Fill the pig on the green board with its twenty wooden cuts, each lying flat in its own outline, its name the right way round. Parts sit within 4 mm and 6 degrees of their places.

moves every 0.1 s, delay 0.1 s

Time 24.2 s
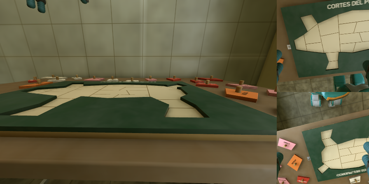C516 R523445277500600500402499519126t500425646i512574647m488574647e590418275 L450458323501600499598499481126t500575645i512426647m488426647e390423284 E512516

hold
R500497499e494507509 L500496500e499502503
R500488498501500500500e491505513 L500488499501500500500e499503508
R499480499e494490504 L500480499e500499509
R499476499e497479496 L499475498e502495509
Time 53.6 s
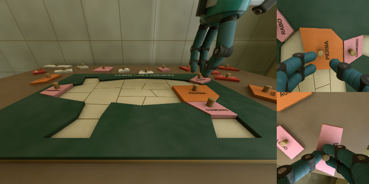C528 R620512287500600500595500530001t500491645i512508647m488511647e637438216 L540512308500600500486500401020t500519646i512482647m488482647e466452298 E500528

B504490509
B507482515
B510476520
B513472523
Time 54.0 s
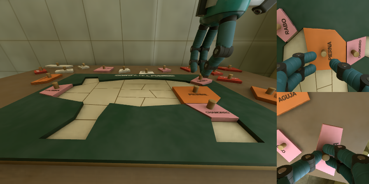C528 R620512287500600500595500530001t500491645i512508647m488511647e638438216 L540512308500600500486500401020t500519646i512482647m488482647e466452298 E500528

B514469526
B514468527
B514468527
B513470525
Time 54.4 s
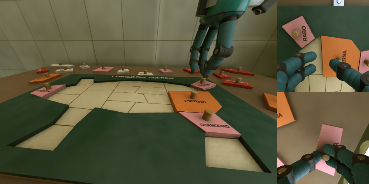C528 R620512287500600500595500530001t500491645i512508647m488511647e637438216 L539512308500600500486500401020t500519646i512482647m488482647e466452298 E500528

B511474522
B509480517
B506486512
B503493506
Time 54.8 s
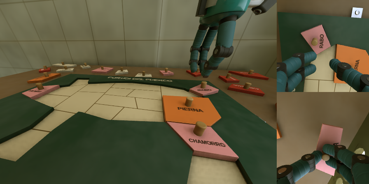C528 R620512287500600500595500530001t500491645i512508647m488511647e637438216 L539512308500600500486499401020t500519646i512482647m488482647e465452298 E500528

hold
hold
hold
hold
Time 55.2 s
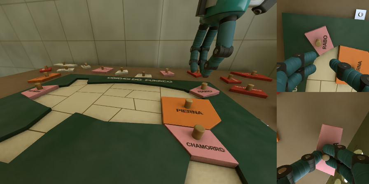C528 R620512287500600500595500530001t500491645i512508647m488511647e637438216 L539512308500600500486500401020t500519646i512482647m488482647e466452298 E500528

hold
hold
hold
L509502501502500495500
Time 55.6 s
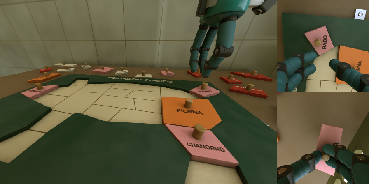C528 R620512287500600500595500530001t500491645i512508647m488511647e637438216 L540512308500600500486500401020t500519646i512482647m488482647e466452298 E500528

L518506503503500491500
L515511503502501492500
L509513502502500495500
L504509500501500498500
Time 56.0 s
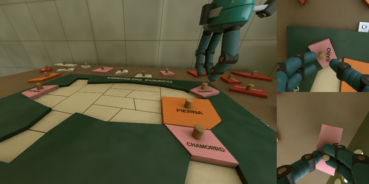C528 R620512287500600500595500530001t500491645i512508647m488511647e637438216 L545516309510599503486504401020t500519646i512482647m488482647e465455298 E500528

hold
L500500500
hold
L499501500t500495500i500505500m500504500
L499505500500500499500m500505500
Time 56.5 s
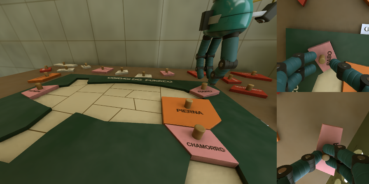C528 R620512287500600500595500530001t500491645i512508647m488511647e637438216 L546517309511599503486505401019t500519646i512482647m488482647e465457298 E500528

L498510501499500499500t500495500i500505500m500505500
L498512501499500499500t500495500i500506500m500505500
L499511500t500495500i500506500m500505500
L499507500t500495500i500506500m500505500
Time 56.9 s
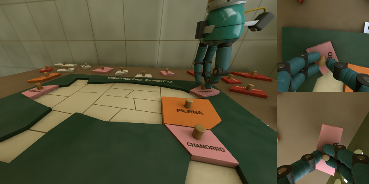C528 R620512287500600500595500530001t500491645i512508647m488511647e637438216 L545521309512599502486504401008t500513646i512488647m488487647e464459299 E500528

L500503500t500495500i500506500m500506500
Lt500500499i500500499m500506500
Lt500498499i500502499m500502499
Lt500495498i500504498m500503498
hold
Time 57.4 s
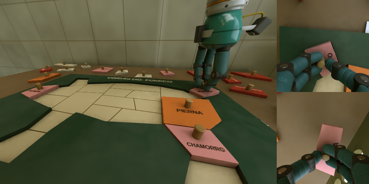C528 R620512287500600500595500530001t500491645i512508647m488511647e637438216 L545523309512599502486504401002t500511646i512491647m488492647e464460299 E500528

hold
L501494500499500505500
L501488500498500510500
L502491499498500509500
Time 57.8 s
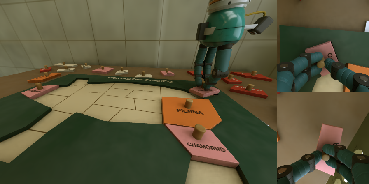C528 R620512287500600500595500530001t500491645i512508647m488511647e637438216 L545521309507600501486502401001t500510646i512491647m488491647e466459298 E500528

L501497499499500506500
hold
hold
hold
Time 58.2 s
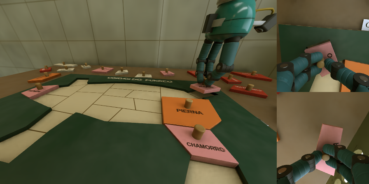C528 R620512287500600500595500530001t500491645i512508647m488511647e637438216 L546519309500600500486500401001t500510646i512491647m488491647e472457296 E500528

hold
L501501500
L501503500
L500503500
L500503500
L500506500
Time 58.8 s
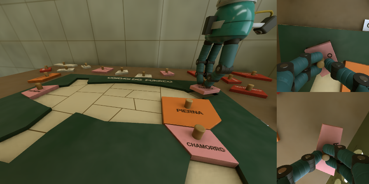C528 R620512287500600500595500530001t500491645i512508647m488511647e637438216 L546520309500600500486500401001t500510646i512491647m488491647e472458296 E500528

L500508499
L501507500
L501505501
hold
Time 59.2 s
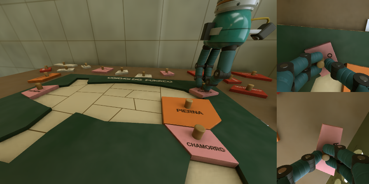C528 R620512287500600500595500530001t500491645i512508647m488511647e637438216 L546523309500600500486500401001t500510646i512491647m488491647e473459296 E500528

L500501500
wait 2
Lt500497498i500503499m500502499
Lt500502499i500498499m500497499
Lt500507500i500492500m500492500
Lt500508500i500490500m500491500
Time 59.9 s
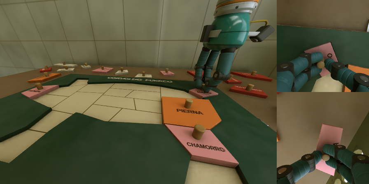C528 R620512287500600500595500530001t500491645i512508647m488511647e637438216 L546524309500600500486500401003t500511645i512491646m488490646e473460296 E500528

Lt500507500i500490500m500492500
Li500495500m500496500
hold
hold
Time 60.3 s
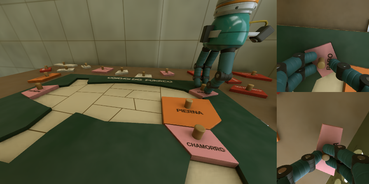C528 R620512287500600500595500530001t500491645i512508647m488511647e637438216 L546524309500600500486500401019t500519645i512482646m488482646e473460296 E500528

Li500501500
hold
R495499501500502500500
R486499504500506500500
R473498507500512500500 L500493500499499500500
R461497509500517500500 L500480500e500486499
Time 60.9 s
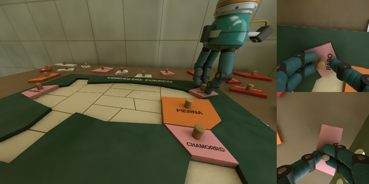C528 R617512288500600500596500526001t500491645i512508647m488511647e637438218 L546524309500600500486500401020t500519645i512482646m488482646e473460296 E500528

R451496510500521500500 L497473504500499500500
R442495511500525500500 L491474510500498500500
R437496510499527500500 L482481517500496500500
R436497509499528500500 L475490525500495500500
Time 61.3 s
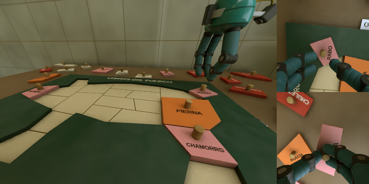C528 R596510292500600500600500495001t500491645i512508647m488511647e637439231 L544514311500600499488499401020t500519645i512482646m488482646e471454296 E500528

R435498507500528500500 L468496531500493500500
R435499505500528500500e479500557 L463498536500492500500
R436499503500528501500 L460499539500491500500
R436499500500528500500 L459501539500491500500e475499505
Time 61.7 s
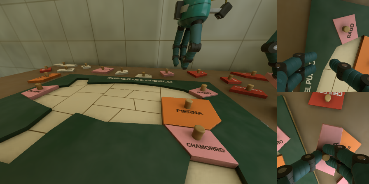C528 R568509295500600500589499455001t500491645i512508647m488511647e630441257 L531511324500600500498500400020t500519645i512482646m488482646e460453299 E500528

R435501498500529500500 L461502538500491500500
R435502497501529501500 L465503534500492500500
R436503495500528501500e446497545 L471508528500494500500
R437503493500528500500 L478512522500495500500
